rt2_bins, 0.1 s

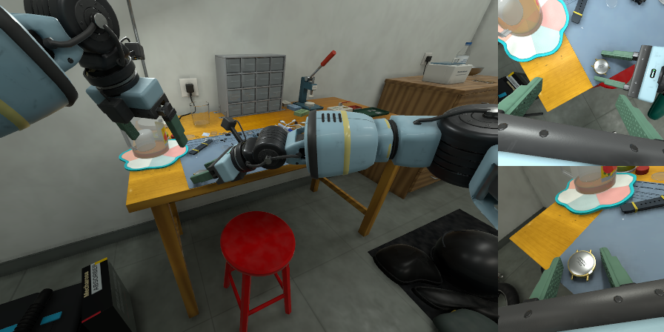R 737 -105 757, 61 62 -50, 71 -70 0, 56. L 717 -18 881, 31 -26 -92, -65 -76 -1, 110. Camera 285 -37 1047, 78 -35 -52, -41 -91 0

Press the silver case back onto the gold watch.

0 128 128 129 128 128 128 125 128 128 128 128 128 128 0
